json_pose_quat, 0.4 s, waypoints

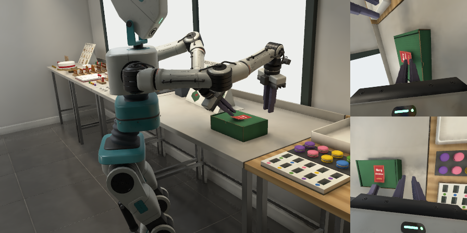R 607 -138 162, 2 20 -98, 28 -94 -19, 22. L 480 -8 117, 65 32 -69, -62 -30 -73, 7. Base. Camera 74 -1456 582, 9 95 -30, 99 -11 -6
{"right": {"position": [0.607, -0.138, 0.162], "rotation": [0.099, -0.985, -0.139, -0.023], "gripper": 0.022}, "left": {"position": [0.480, -0.008, 0.117], "rotation": [0.335, -0.779, 0.486, -0.210], "gripper": 0.007}, "base": [0.000, 0.000, 0.000]}

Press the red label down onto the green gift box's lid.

{"right": {"position": [0.587, -0.036, 0.153], "rotation": [0.050, -0.979, -0.189, -0.050]}, "left": {"position": [0.414, 0.114, 0.163], "rotation": [0.198, -0.875, 0.410, -0.162], "gripper": 0.008}}
